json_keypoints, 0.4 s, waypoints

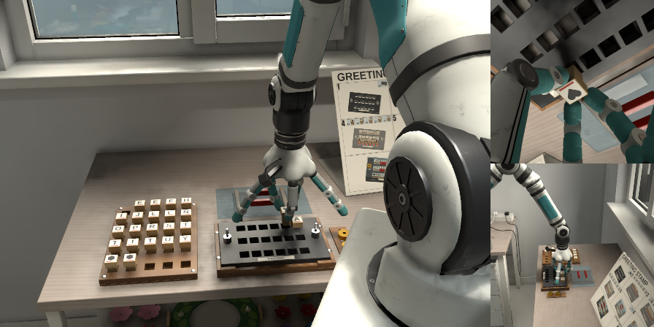R 347 -403 803, 0 0 -100, 49 -87 0, 23, tips 0 -19 147, 106 -34 135, 11 16 147, -11 16 147, -108 -34 134. Base. Camera 99 367 1350, 35 -80 -48, -92 -40 -1
{"arm": {"points": [347.1, -402.9, 923.3, 336.9, -384.5, 803.3, 357.6, -421.8, 803.4], "thumb": [0.0, -19.0, 147.1], "index": [105.6, -34.3, 134.8], "middle": [11.3, 15.8, 146.9], "ring": [-11.2, 15.9, 146.8], "little": [-107.5, -34.5, 134.1]}, "base": [0.0, 0.0, 0.000]}

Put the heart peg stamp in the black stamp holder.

{"arm": {"points": [348.5, -402.3, 915.8, 342.0, -390.2, 795.8, 355.0, -414.7, 795.8], "thumb": [0.0, -16.7, 145.5], "index": [105.3, -34.3, 135.0], "middle": [10.7, 14.2, 145.2], "ring": [-10.1, 14.0, 145.6], "little": [-107.6, -34.4, 134.0]}, "base": [0.1, 0.0, 0.000]}
